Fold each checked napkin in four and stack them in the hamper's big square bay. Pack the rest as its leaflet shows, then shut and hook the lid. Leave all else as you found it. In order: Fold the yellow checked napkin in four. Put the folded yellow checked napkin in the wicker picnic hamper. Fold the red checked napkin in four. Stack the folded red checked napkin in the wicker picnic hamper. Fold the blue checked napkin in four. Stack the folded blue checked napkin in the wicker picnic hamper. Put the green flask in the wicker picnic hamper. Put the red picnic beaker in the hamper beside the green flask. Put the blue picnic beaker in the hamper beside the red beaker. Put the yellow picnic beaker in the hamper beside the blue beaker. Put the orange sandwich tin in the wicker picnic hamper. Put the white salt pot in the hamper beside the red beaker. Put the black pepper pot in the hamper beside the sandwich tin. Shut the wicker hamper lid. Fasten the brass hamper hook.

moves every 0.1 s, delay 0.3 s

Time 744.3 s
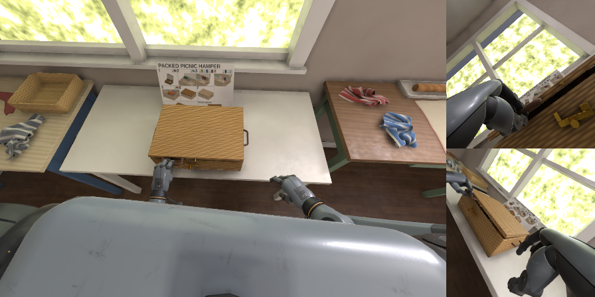C563 R552658290486594531459466585029t517515623i526577625m506544575r487540566e628557239 L442676322504555584497584446000t517459623i524449624m506453623r486457556e432609206 E506563

hold
L499501498
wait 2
L499502499
L499503499
L500504498
hold
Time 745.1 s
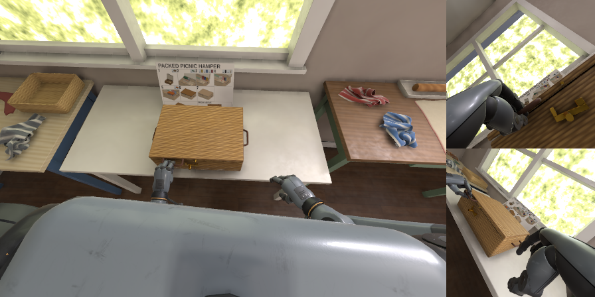C563 R552658290485594531459466585029t517515623i526577625m506544575r487540566e628557239 L442678322504554584498584446000t517459623i524448624m506453623r486457556e432610207 E506563

Lt502484493i499510496
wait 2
L499503499t501493497i500505498m500503498
Lt500501500i500501500m500501500
Li500499500m500499500
Lt500502501i500499500m500499500
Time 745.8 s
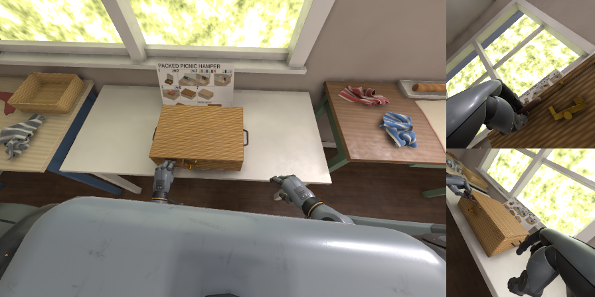C563 R552658290486594531459466585029t517515623i526577625m506544575r487540566e628557239 L442679322504554584498584446000t517458622i524448624m506453623r486457556e432611208 E506563

Lt500502500i500499499m500498499
Lt500503500i500499499m500498499
L500501500t499509500i501491499m500486500r500502504
Lt499515501i501486500m500483500r500503506
Lt500514500i501485500m500481500r500503507
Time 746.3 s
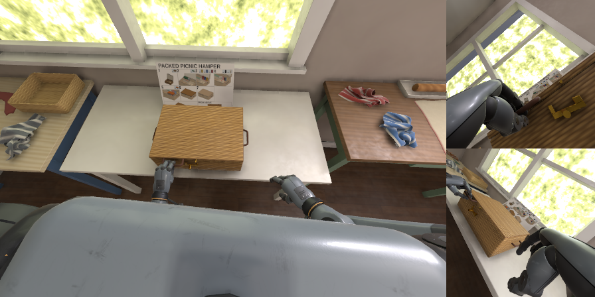C563 R552658290485594531459466585029t517515623i526577625m506544575r487540566e628557240 L442680322504554584497584446000t518460623i524444624m506450624r486457556e432611209 E506563

Li501492501m500490501r500501506
Lt500504500r500500504
hold
Lr500500501
L500500501r500500501
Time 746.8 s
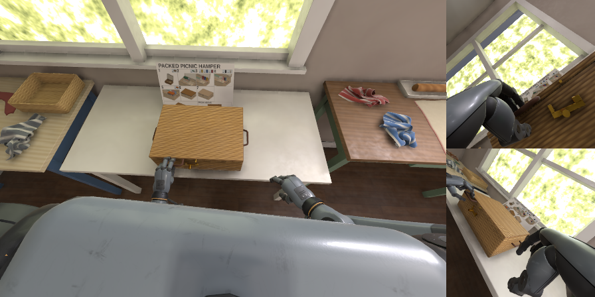C563 R552658290485594531459466585029t517515623i526577625m506544575r487540566e628557240 L442680322504554584497584446030t517476623i526429624m506429624r487460565e432611209 E506563

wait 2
L499492491
L499485480
L498484475
L499486476501501501500
L501493483503502506500
L502501490505504511500
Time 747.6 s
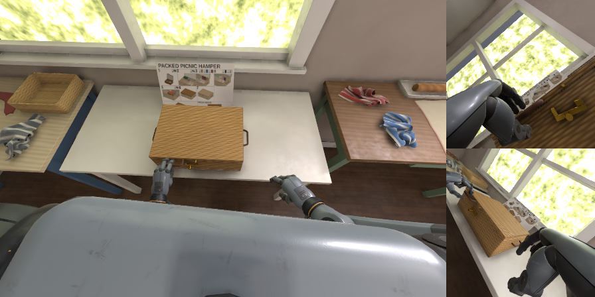C563 R552658290486594531459466585029t517515623i526577625m506544575r487540566e628557239 L442678319504555584497584445031t517477623i526429625m506429625r487460566e431608204 E506563

L504506493506505513500
L506507493506505513500
L508509494506505514500
L509510494505505514500
L509511495505505514500
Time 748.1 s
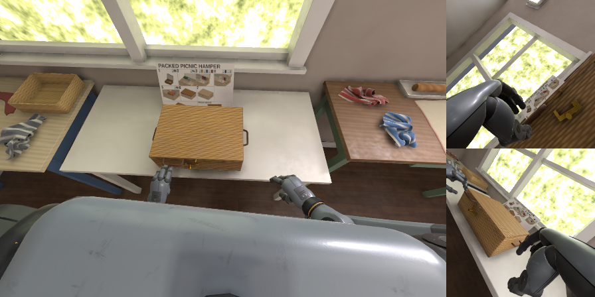C563 R552658290485594531459466585029t517515623i526577625m506544575r487540566e628557240 L442674309501550587483586451031t517477623i526429625m506429625r487460566e430604200 E506563

L510511496506505514500
L510512497506505514500
L510511498505505513500
L509510498505505513500
L509510499505505514500
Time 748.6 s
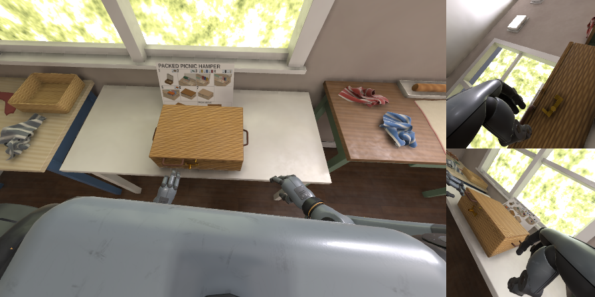C563 R552658290485594531459466585029t517515623i526577625m506544575r487540566e628557240 L447679307497539592456582463031t517477623i526429625m506429625r487460567e429607204 E506563

L508509500505505514500
L507508501505505514500
L507507503505505514500
L507507504505505513500
L506506506505505513500
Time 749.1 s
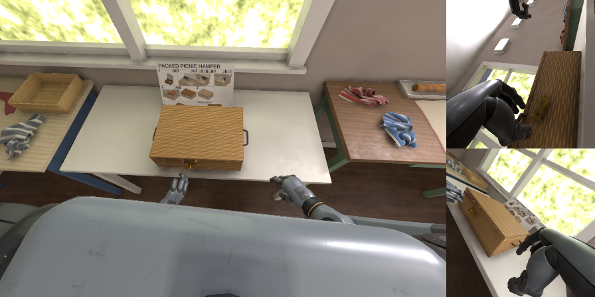C563 R552658290485594531459466585029t517515623i526577625m506544575r487540566e628557240 L452684306497529596433570477031t517477623i526429625m506429625r487460567e429611210 E506563

L506506507505505514500
L507507508505505514500
L506507509505505513500
L506506510505505513500
L506505510505505513500
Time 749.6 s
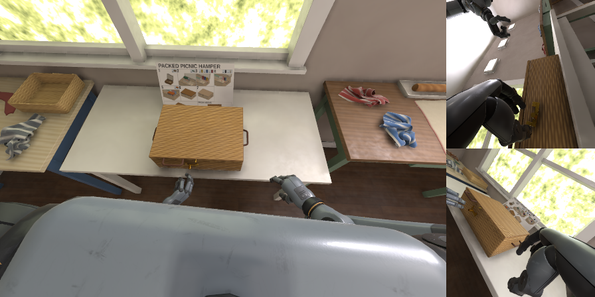C563 R552658290485594531459466585029t517515623i526577625m506544575r487540566e628557240 L456688309500518598415551490031t517477623i526429625m506429625r487460567e429613216 E506563

L503502506503503508500
L501501502
L500500500
hold
L500500501t500499500i500502500m500502500
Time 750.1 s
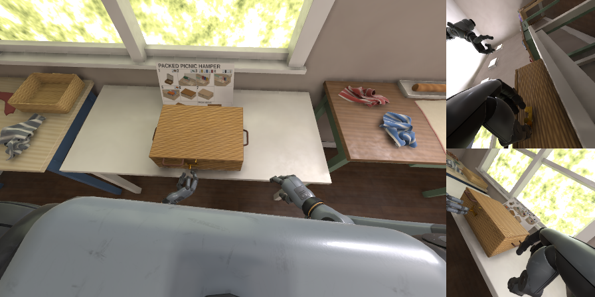C563 R552658290485594531459466585029t517515623i526577625m506544575r487540566e628557240 L459690313505510599405532501031t517477623i526429625m506429625r487460567e428615221 E506563

L500500508t500496499i500503499
L501500516t500498500i500503500m500502500
L501500516t500497500i500502500
L500499511t501492499i500504500m500504499r500500498
L500499507t500499500i500501500m500501500r500500501
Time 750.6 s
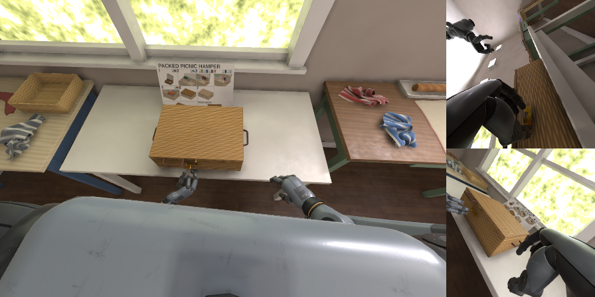C563 R552658290485594531459466585029t517515623i526577625m506544575r487540566e628557240 L459690315505510599405531501029t517476623i526431625m506430625r487460567e428616222 E506563

L500500504i500499500r500500501
L500500502t499504501r500500501
Li500499500
hold
hold
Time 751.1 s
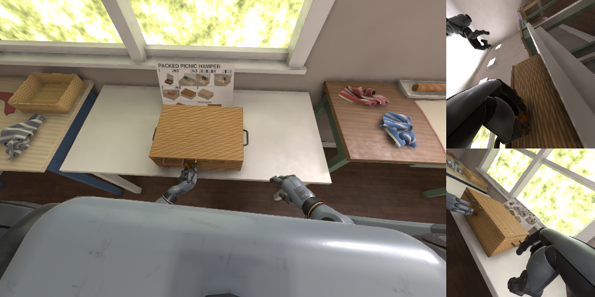C563 R552658290485594531459466585029t517515623i526577625m506544575r487540566e628557240 L460690321505510599405532501022t517472623i525433625m506433624r487460567e428617225 E506563

Lt500494500i500505500m500505500
hold
Lt500494500i500505500m500505500
Lt500495500i500505500m500505500
Lt500495500i500505500m500505500
Lt500495500i500505500m500505500
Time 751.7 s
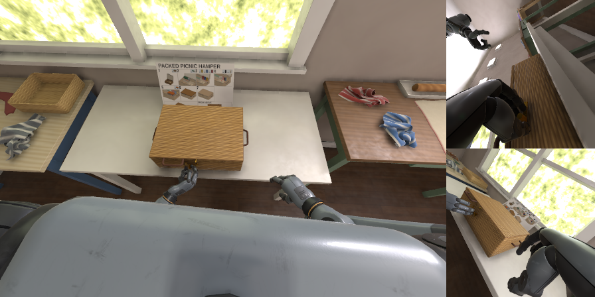C563 R552658290485594531459466585029t517515623i526577625m506544575r487540566e628557240 L460690321505510599405532501018t517470624i525436625m506436625r487460567e428617226 E506563

Lt500495500i499505500m500505500
Lt500497500i499505500m500500499
Lt500498499i500501499m500502499
L499501500t501493497i500503498m500504498r500500499
Lt501490497i500504498m500506498r500500497
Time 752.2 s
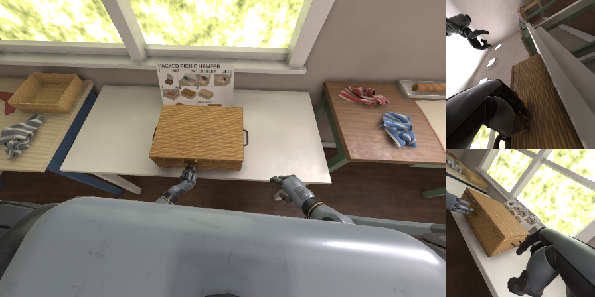C563 R552658290485594531459466585029t517515623i526577625m506544575r487540566e628557240 L460690321505510599405532501005t517464624i524442625m506442625r487460567e428617226 E506563

Lt501491497m500505498
Lr500500497
Lr500500497
Lr500500497
Lr500500497
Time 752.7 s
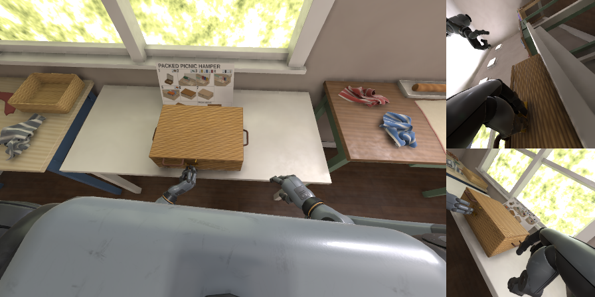C563 R552658290485594531459466585029t517515623i526577625m506544575r487540566e628557240 L460690321505510599405532501003t517462623i524444624m506442625r487460564e428617226 E506563

hold
L500499499500500504500t501491497i500505498m500506497r500499497
L500496499500501510500t501489496m500507497
L499494499501502514500r500499498
L499493499501502515500r500499498
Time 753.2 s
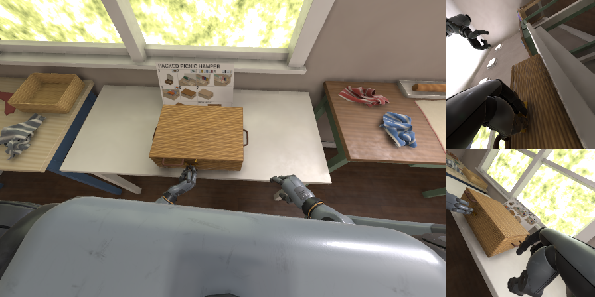C563 R552658290485594531459466585029t517515623i526577625m506544575r487540566e628557240 L460690321505510599405532501003t517462623i524444624m506442625r487460560e428617226 E506563

L500494499501502516500
L501494499501502516500r500499499
L501494499501501516500
L501494499501501516500
L502494499501502515500
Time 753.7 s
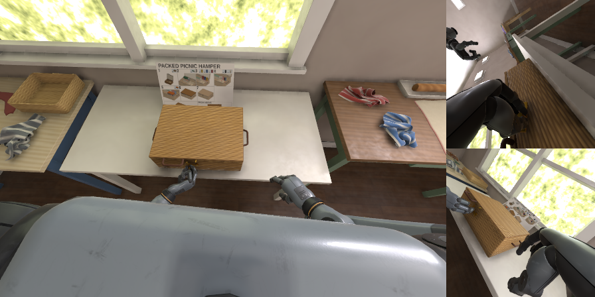C563 R552658290485594531459466585029t517515623i526577625m506544575r487540566e628557240 L459688321505510599400507504002t517462623i524444624m506442625r487458557e425614219 E506563

L502494498501502515500
L502494498501502516500
L503495499501502516500
L503495498501502516500
L503495498501501515500
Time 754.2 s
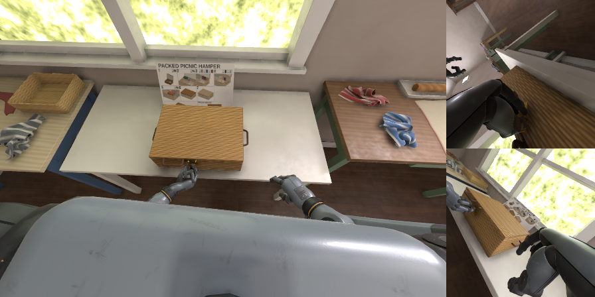C563 R552658290485594531459466585029t517515623i526577625m506544575r487540566e628557239 L460685321505510599403477507002t517462623i524444624m506442625r486458556e424611212 E506563

L504495499501501515500
L504495498501502516500
L503496498500502512500
L502498499500501505500
hold
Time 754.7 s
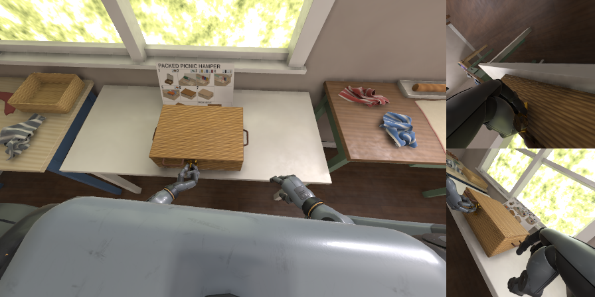C563 R552658290486594531459466585029t517515623i526577625m506544575r487540566e628557239 L461683321504510599415449509002t517462623i524443624m506442625r486458556e424608208 E506563

hold
L502499498500500506500
L503498498501501511500
L504497498501502513500
L505497498500502514500
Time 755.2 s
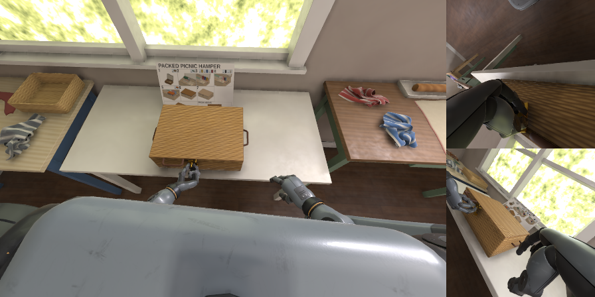C563 R552658290486594531459466585029t517515623i526577625m506544575r487540566e628557239 L462682321505510599421439510002t517462623i524443624m506442625r486458556e424608207 E506563

L505498498500501514500
L505498498501501513500
L505498498501501512500
L504498498500501511500
L504499498500501510500
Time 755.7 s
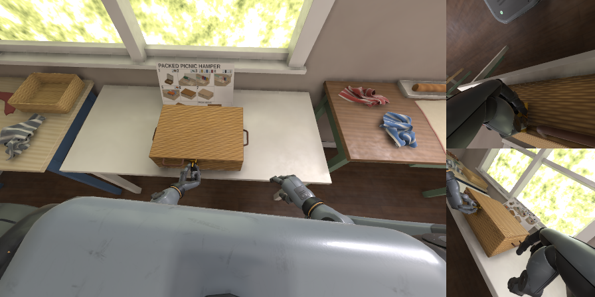C563 R552658290486594531459466585029t517515623i526577625m506544575r487540566e628557239 L464681320505510599439422511002t517462623i524443624m506442625r486458556e425607206 E506563

L503499498500501508500
L502499498500501504500
Lt500491497i500506498m500507497
L501500498
L501500498500500500500
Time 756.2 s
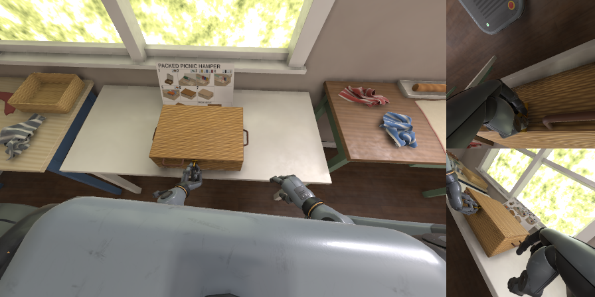C563 R552658290485594531459466585029t517515623i526577625m506544575r487540566e628557239 L465680320504510599456411511002t517462623i524443624m506442625r486458556e425607206 E506563

hold
hold
L501500498500501502500
L502500498500501504500e504501498
L502500498500500504500e505501498
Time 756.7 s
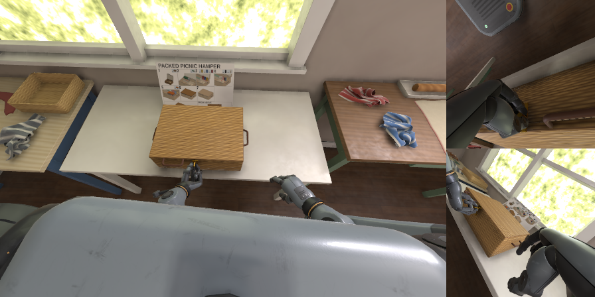C563 R552658290485594531459466585029t517515623i526577625m506544575r487540566e628557239 L465680320505510599457410511002t517462623i524443624m506442625r486458556e425608207 E506563

L503500498500500503500e503501500
L502500498500501502500
hold
L503500499500500500500
hold
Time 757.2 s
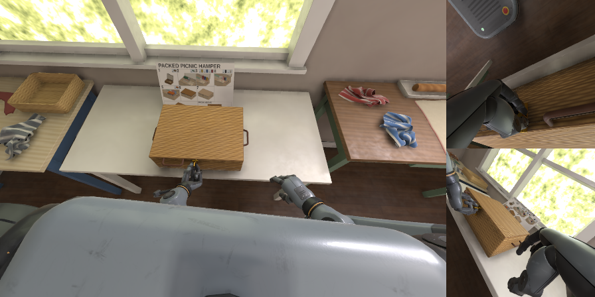C563 R552658290486594531459466585029t517515623i526577625m506544575r487540566e628557239 L466680320504510599462408511002t517462623i524443624m506443625r486458556e426608206 E506563

hold
Lt499493498i500505499m500504498
Lt500498499i500502499m500501499
Lt500501500i500499500m500499500
Lt500501500i500498500m500499500
Lt500501500i500498500m500498500
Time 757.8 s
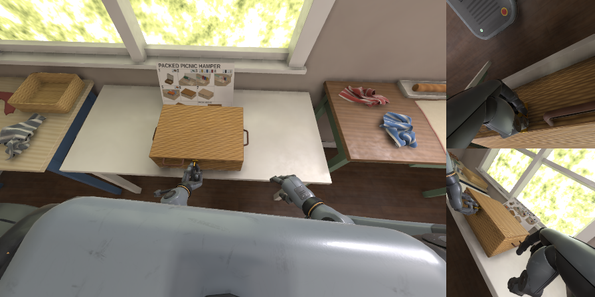C563 R552658290486594531459466585029t517515623i526577625m506544575r487540566e628557239 L466680320505510599463408511003t517463623i524443625m506443625r486458556e426608207 E506563

Lt500502500i500498500m500497500
Lt500505500i500495500m500494500r500501502
L500500500t499510500i501491500m500492500r500501505
L499500500t499508500i501493500r500501505
Lm500496500r500501506
Lt500501500r500501505
